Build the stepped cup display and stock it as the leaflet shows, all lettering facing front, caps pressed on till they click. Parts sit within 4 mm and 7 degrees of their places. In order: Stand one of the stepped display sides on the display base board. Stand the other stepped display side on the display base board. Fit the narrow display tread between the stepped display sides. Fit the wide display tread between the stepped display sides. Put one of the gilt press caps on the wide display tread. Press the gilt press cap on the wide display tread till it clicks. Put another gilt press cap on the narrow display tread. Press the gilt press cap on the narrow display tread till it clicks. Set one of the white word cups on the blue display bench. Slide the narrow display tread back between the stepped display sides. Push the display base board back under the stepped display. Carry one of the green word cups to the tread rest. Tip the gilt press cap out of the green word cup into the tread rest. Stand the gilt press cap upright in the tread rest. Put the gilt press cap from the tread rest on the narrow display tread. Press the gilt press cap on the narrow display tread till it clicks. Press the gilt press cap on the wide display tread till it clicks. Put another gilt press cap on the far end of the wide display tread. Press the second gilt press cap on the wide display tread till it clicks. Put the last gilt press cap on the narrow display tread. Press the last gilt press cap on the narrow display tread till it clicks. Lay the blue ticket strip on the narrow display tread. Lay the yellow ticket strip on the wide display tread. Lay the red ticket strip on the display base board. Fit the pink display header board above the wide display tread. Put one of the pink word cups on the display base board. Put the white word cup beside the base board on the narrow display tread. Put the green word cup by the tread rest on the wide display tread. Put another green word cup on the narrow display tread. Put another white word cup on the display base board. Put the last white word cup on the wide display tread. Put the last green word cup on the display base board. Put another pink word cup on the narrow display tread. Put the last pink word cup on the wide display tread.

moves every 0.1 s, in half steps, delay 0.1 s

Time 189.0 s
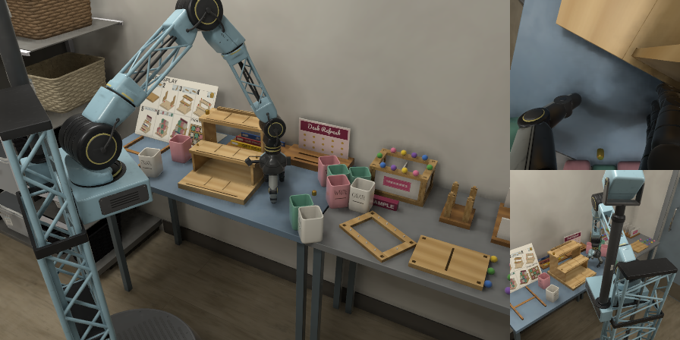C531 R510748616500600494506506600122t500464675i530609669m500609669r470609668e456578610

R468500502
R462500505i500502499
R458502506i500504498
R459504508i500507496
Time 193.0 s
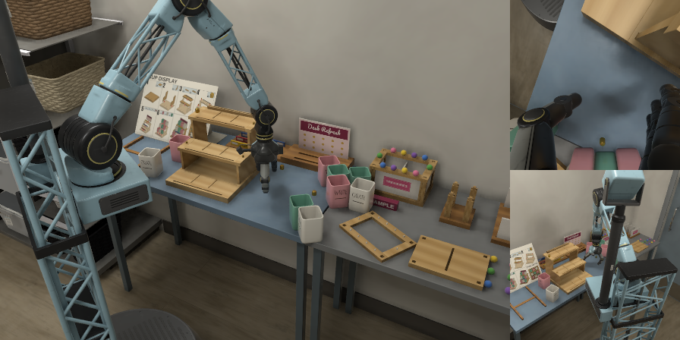C531 R504732614500600494504506600122t500464675i530612667m500609669r470609668e447566607

R543398504i500498501e463460481
R553404505e475470481
R565412503
R577422501500502500500
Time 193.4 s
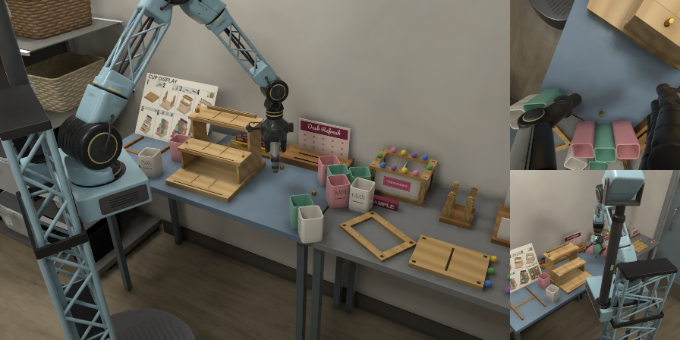C531 R514711615500600494504506600122t500464675i530609668m500609669r470609668e440557602

R587432502502502500500
R595442501502504502500
R601452500502504502500
R603456502504502499500
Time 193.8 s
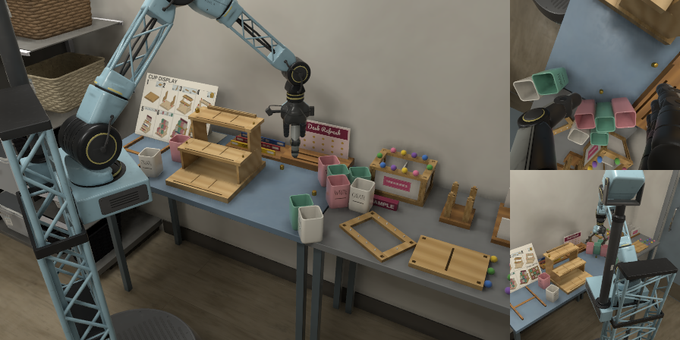C531 R532697615499600495506505600122t500464675i530609668m500609669r470609668e443557598

R603458500504502497500e546534496
R603458500504502497500
R601458502504502499500
R603458500
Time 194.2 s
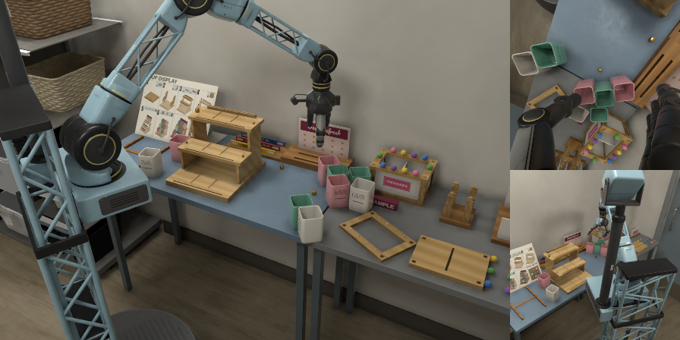C531 R554688616500600497507503600122t500464675i530609668m500609669r470609668e453564596

R603458498504502499500
R599460500504504497500
R595462501
R577470499
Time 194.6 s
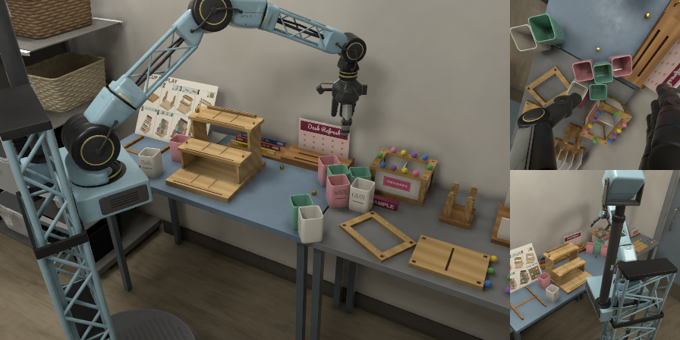C531 R575679616500600499509501600122t500464675i530609668m500609669r470609668e466575593

R557478500502500500500
R543484502
R535488503
R525494503
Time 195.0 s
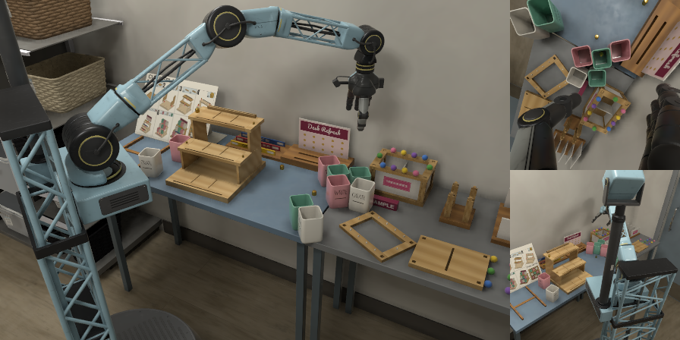C531 R587674616499600500509500600122t500464675i530609668m500609669r470609668e476586591

R514498502
R506498501
hold
hold
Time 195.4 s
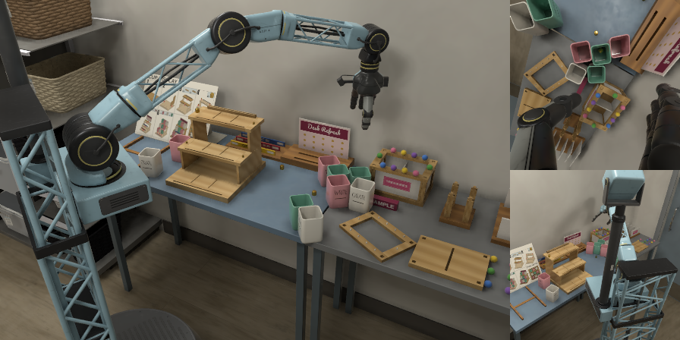C531 R590674616500600500509500600122t500464675i530609668m500609669r470609668e479590590

hold
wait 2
R494502501500494500500t500472501i500478510m500478509r500478510
R486504502500486500500t500476501i500474510m500474509r500474510
R480506503500482500500t500483500i500474507m500475507r500475507e483480508
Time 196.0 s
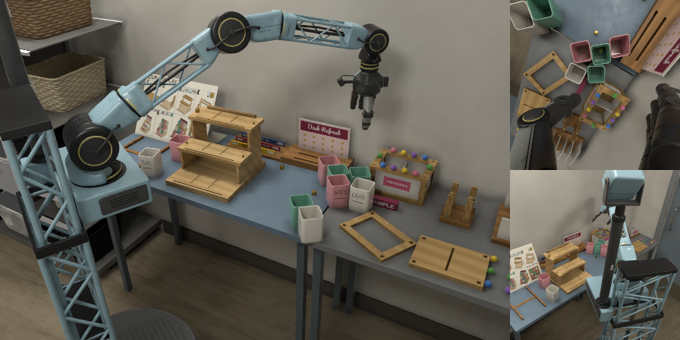C531 R589674616500600500507500600121t500454676i530599674m500599674r470599674e478589590

R478508505500480500500i500484502m500484502r500483502
R477508505500476500500t500498500i500488500m500488500r500488500
R474510504500474500500t500497500i500490500m500489500r500489500
R472510504500474500500t500483500i500489500m500489500r500489500
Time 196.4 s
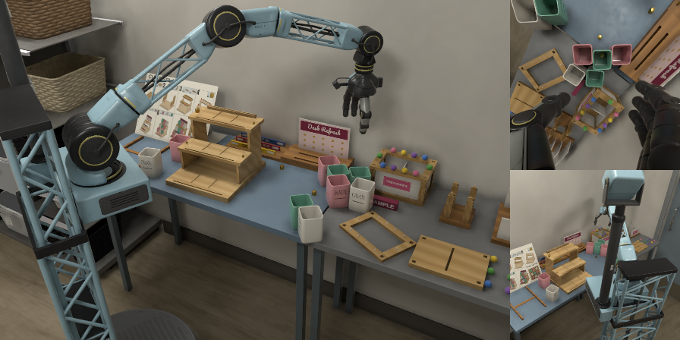C531 R585676617500600500493500600110t500444675i530577678m500577678r470577678e475585591

R473508506500474500500t500484500i500489500m500489500r500489500
R473510508500472500500i500489500m500489500r500489500
R475508506500472500500i500489500m500489500r500489500
R474510504500474500500i500489500m500489500r500489500
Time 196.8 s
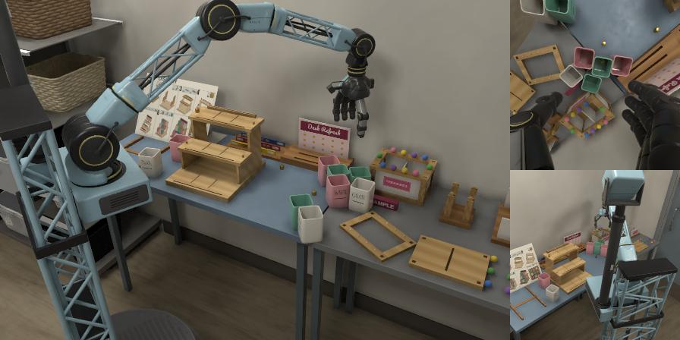C531 R579678618500600500471500596111t500428676i530562678m500562678r470562678e470579591

R475512506500474500500i500488500m500488500r500488500
R475512506500474500500i500488500m500488500r500488500
R477514505500474500500i500488500m500488500r500488500
R477518505500474502500i500488500m500488500r500488500
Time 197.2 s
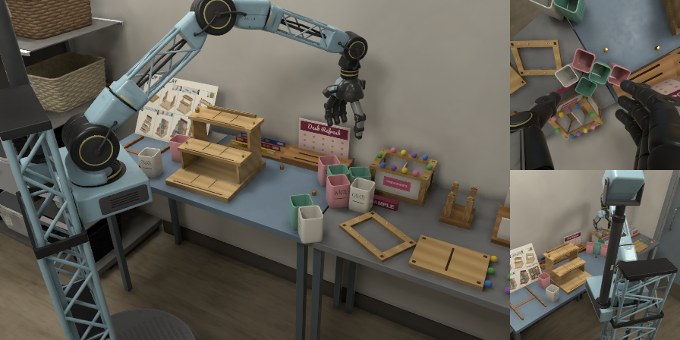C531 R574680619500600500455500589100t500426676i530550678m500550678r470550678e468576590

R480520503500474500500i500488500m500488500r500488500
R482520502500474500500i500488500m500488500r500488500e492492501
R480520503500472500500i500488500m500488500r500488500
R482524504500472500500i500488500m500488500r500488500
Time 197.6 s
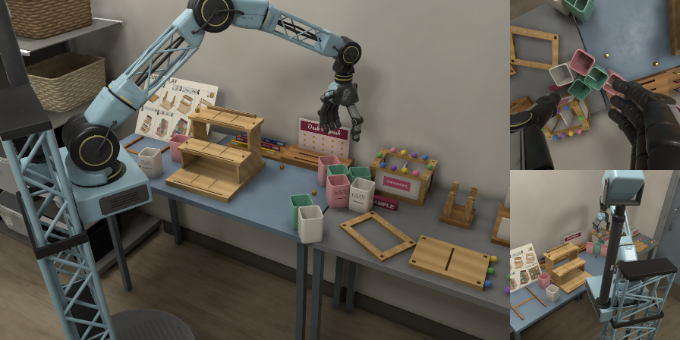C531 R570684620500600500438500579086t500426676i530536678m500536678r470536678e467573589

R486526502500474500500t500513500i500499500m500499500r500499500
R488526502500474500500t500524500i500497499m500497499r500497499
R488526504500474500500t500510500i500498500m500498500r500498500
R490526503500474500500t500506500i500495500m500495500r500495500
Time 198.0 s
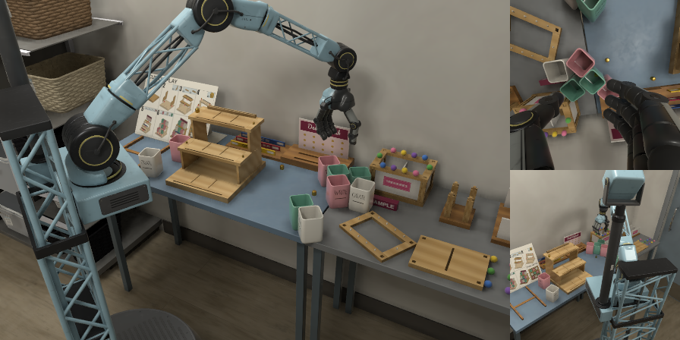C531 R566690621500600500424500565069t500436676i530528678m500528678r470528678e467573589

R490528501500474502500t500504500
R492528499500474500500t500508500
R494528501500474500500t500511500
R492526503500472500500t500512500i500499500
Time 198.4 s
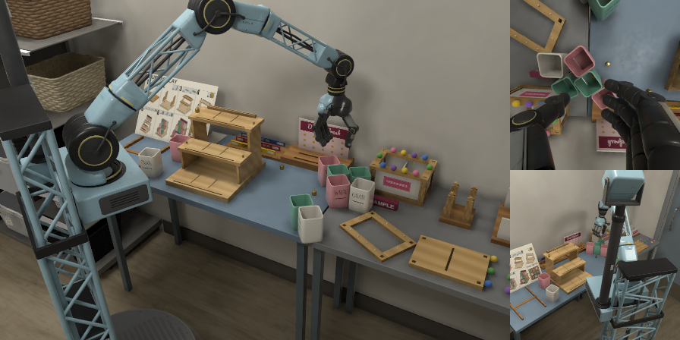C531 R564696621500600500412500547054t500446676i530524678m500524678r470523678e468574587

R494528501500472500500t500512500
R496528501502474500500t500512500
R498528498502474500500t500512500
R498528500500474500500t500512500e508510499
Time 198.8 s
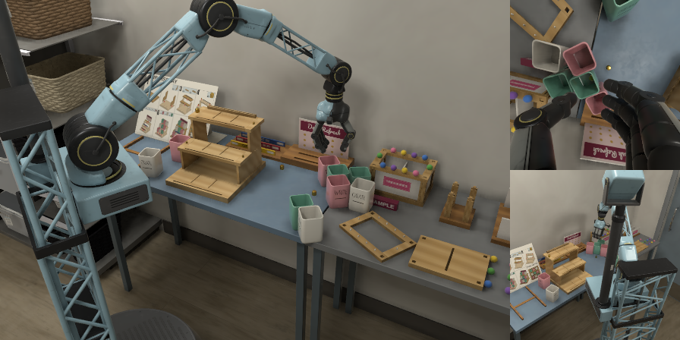C531 R563701622500600500405500531042t500458676i530523678m500523678r470523678e470575586

R496528501500474500500t500513499e506510503
R496528503500474500500t500505499i500498500m500497500r500497500e510512499
R498528500500474500500t500513496i500493498m500492498r500492498
R498528498500474500500t500502500i500501500m500500501r500501500
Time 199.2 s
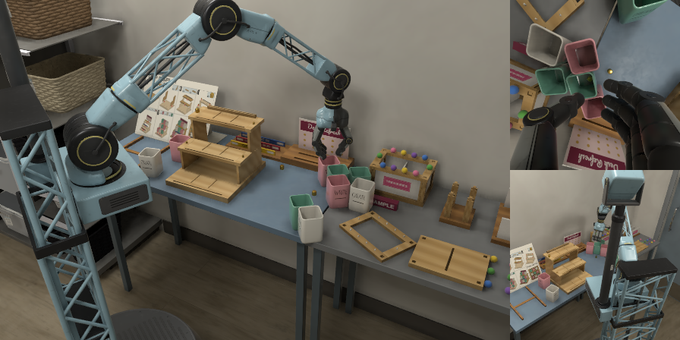C531 R563708622500600500400500509028t500470675i530522678m500522678r470522678e473578585

R498524498500476500500t500503501i500502501m500502501r500503501
R498520500500480500500t500503500i500500501m500501500r500501500
R500520502500484500500t500501501i500502501m500502500r500502501
R500528500500490500500i500501500r500501500
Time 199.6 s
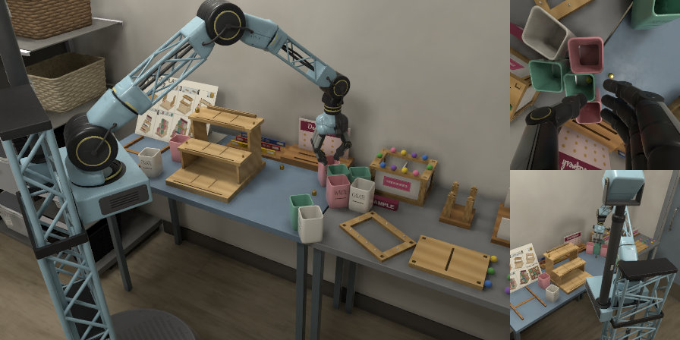C531 R562713622500600500400500494023t500474675i530522678m500521678r470522678e475580584

R500532500
R500526498e512512488
R500516500e512506482
hold
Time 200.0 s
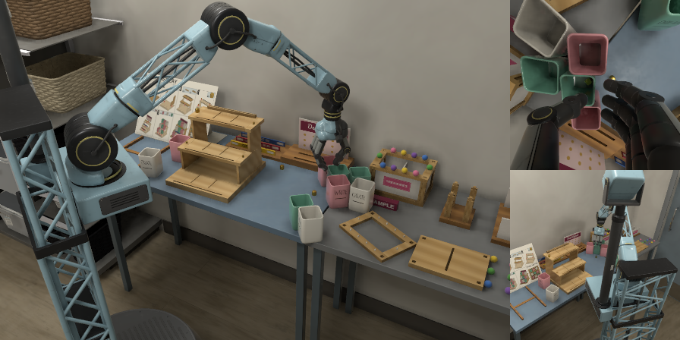C531 R563718622499600500401499490024t500475676i530523678m500522678r470523678e477583583

hold
hold
hold
hold
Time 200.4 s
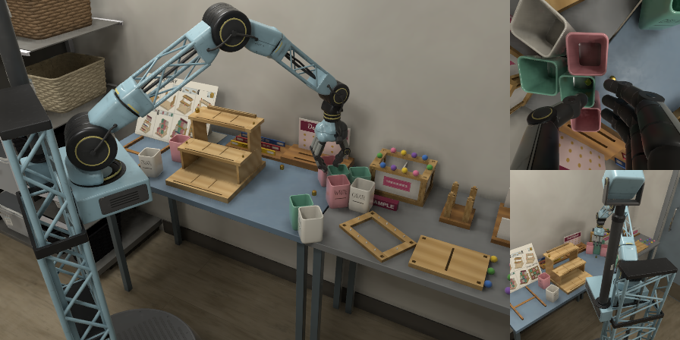C531 R563719622500600500401500490024t500475676i530523678m500523678r470523678e478583582

hold
R500520498500498498500
R497540496500496498500
R498548498
R500536500
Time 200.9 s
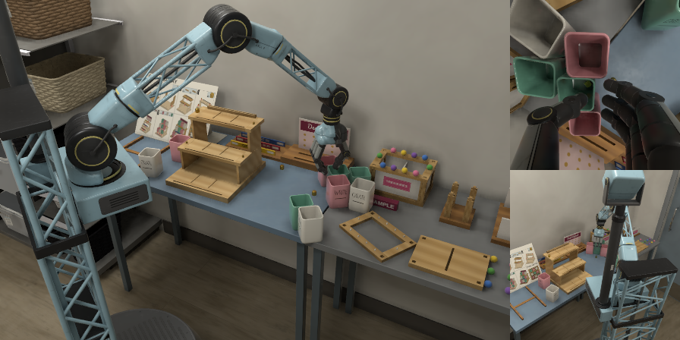C531 R562724621500600500401500488024t500475676i530523678m500523678r470523678e479585582

R502526498
R502516498
hold
Ri500498500
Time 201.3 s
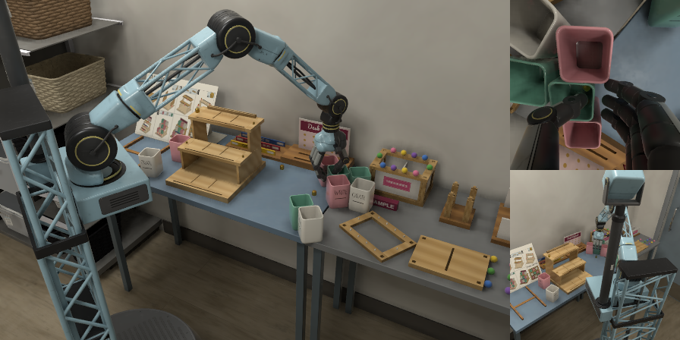C531 R562729622500600500401500488024t500475676i530524678m500523678r470523678e481589583

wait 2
R502500498t500504500i500499500m500497500r500497500
R504500497t500505500m500495500r500495500
Rt500505500
R504500497t500505500m500495500r500500499
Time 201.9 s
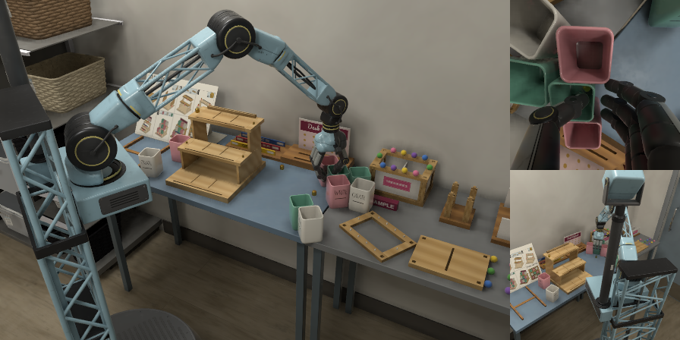C531 R562729622500600500401500488018t500478676i530525679m500520678r470522679e481589583

Rt500505500m500495500r500501499
Rt500505500m500495500
Rt500505500i500498499m500495500
Rt500505500m500495500
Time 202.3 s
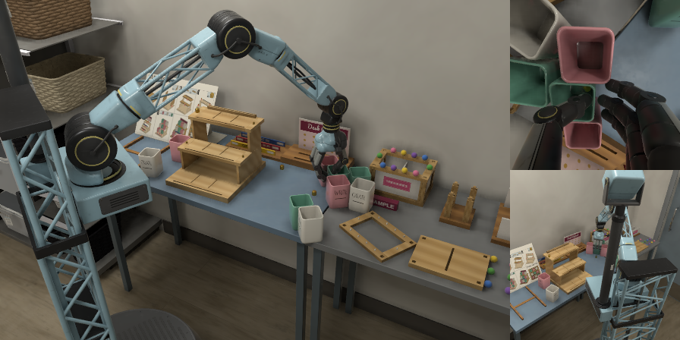C531 R563729621500600500401500488007t500483676i530526679m500514678r470524678e481589583

Rt500499500m500495500
Rt500499500i500498499m500495500
R496498499t500507497i500495498m500497498r500496499
R490494497t500517493i500490497m500493496r500492498
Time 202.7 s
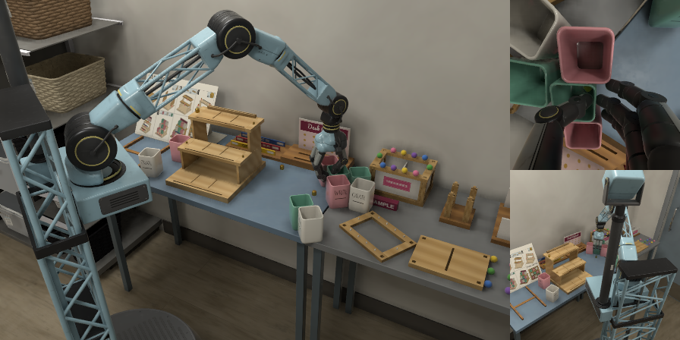C531 R563729621500600500401500488002t500484676i530526678m500510679r470524678e481589583

R488482498t500525487i500486495m500489494r500487496
R490468497t500523488i500488496m500486493
R490458499t500521489i500492498m500481492r500492497
R492454501i500499501m500478491r500495499
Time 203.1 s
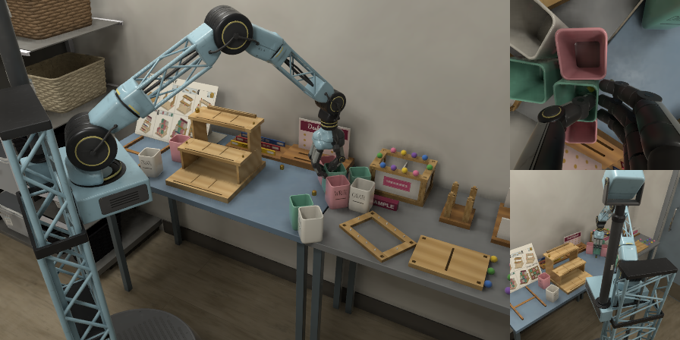C531 R560725621501600500401501488000t500491674i530514674m500513678r470514675e479585582

R492442501i500500501
R492430499
R492422499t500520490i500498500m500478491r500495498e471458492
R492420499e469458492
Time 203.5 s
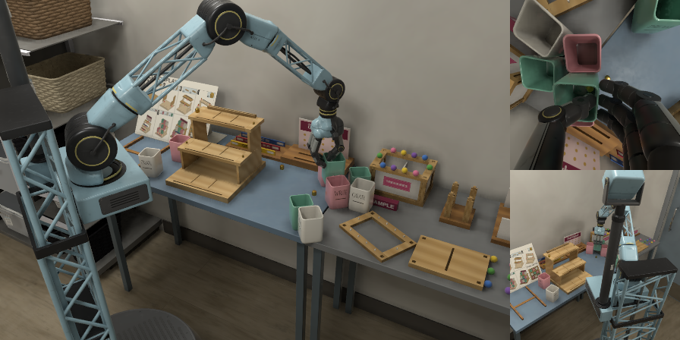C531 R559713621501600500401501488000t500491674i530515676m500513678r470514676e475578580

R494434501e475468493
R496450499t500521489m500477490r500495498e483476494
R500472498e491488495
R500488498e498494498
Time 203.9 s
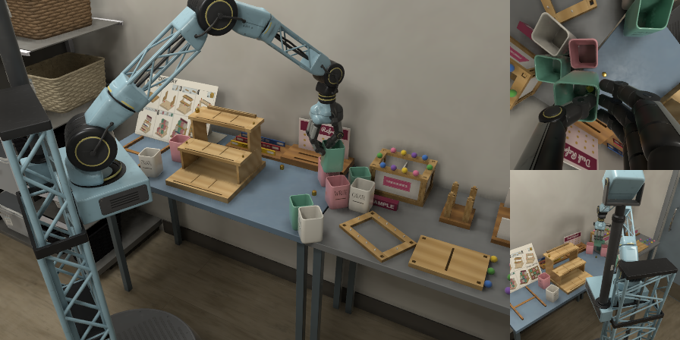C531 R557701621501600500401501488000t500491674i530515676m500513679r470513676e470571578

hold
hold
R496470503500506500500
R493440505500514500500
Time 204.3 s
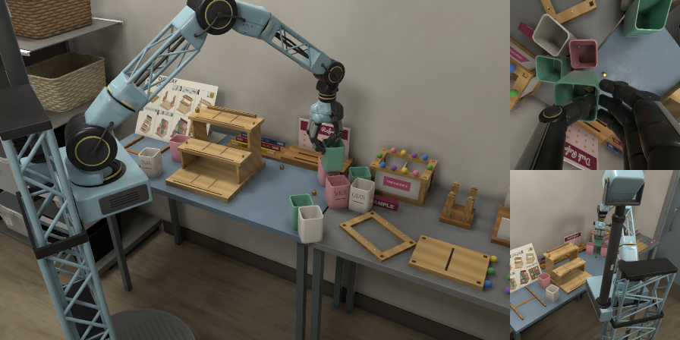C531 R557700620500600500401500488000t500491674i530515676m500513679r470513676e469570578

R480412513502520498500
R462406519500524498500m500476489
R444410532500526498500
R429422542500526500500
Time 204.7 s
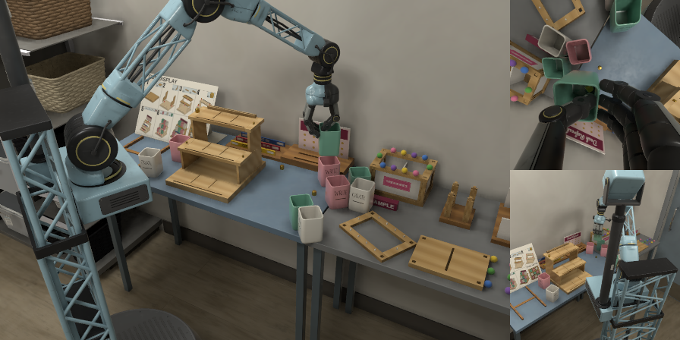C531 R552682624501600500400501504000t500491674i530515676m500513679r470513676e461562578

R420438549500526500500e430454520
R412450551498526500500e429458524
R406462553498526500500e432462522
R405470556500526500500e436466517
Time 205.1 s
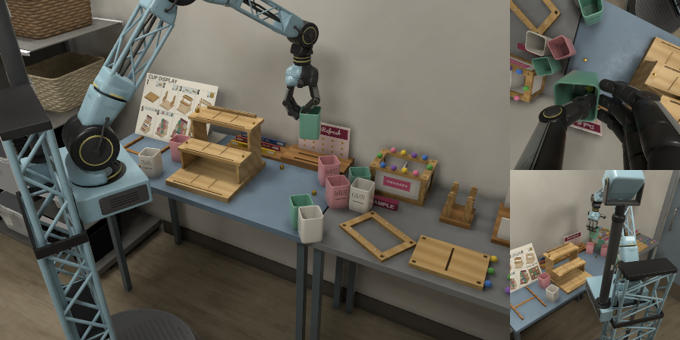C531 R532670635502600500403502525000t500491674i530515676m500513679r470513676e443549582

R405478556500528500500
R403482558500526500500
R403486558500526500500
R405488558500526500500
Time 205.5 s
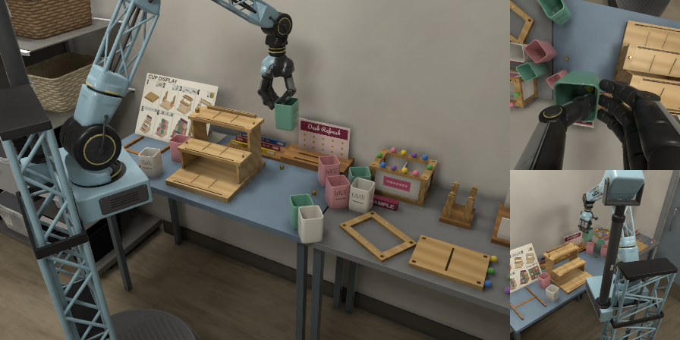C531 R512666647502600500410502544000t500491674i530515676m500513679r470513676e430543585

R403490556498526502500i500499500m500475489r500494498
R401490558498526502500
R403490558500526500500
R403490556500526500500
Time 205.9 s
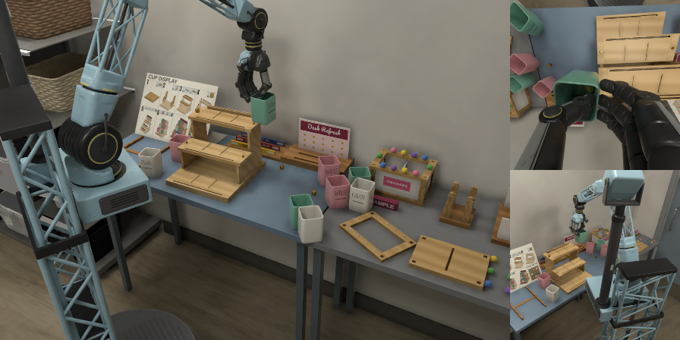C531 R494665658502600499419502558000t500491674i530516677m500513679r470513676e422541587

R403490556500526500500
R403490558500526500500
R403490558500526500500e454494520
R403490556500526500500
